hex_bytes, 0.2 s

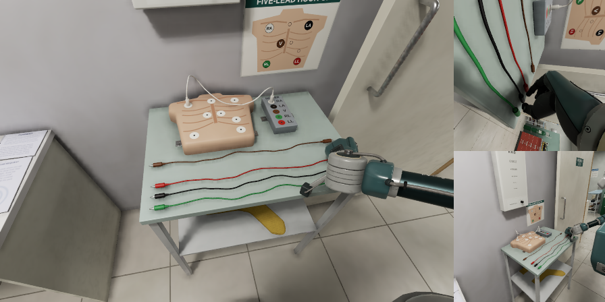R 354 504 373, 73 68 13, -17 0 98, 8, tips 15 30 124, 15 63 126, 6 43 74, -10 40 66, -22 39 59. Base. Head -10 50. Camera 529, 0 77 64, 100 0 0

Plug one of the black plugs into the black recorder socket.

85E7FC85D800800800EA6800800800800800800800800800800800800800800800800800800800800
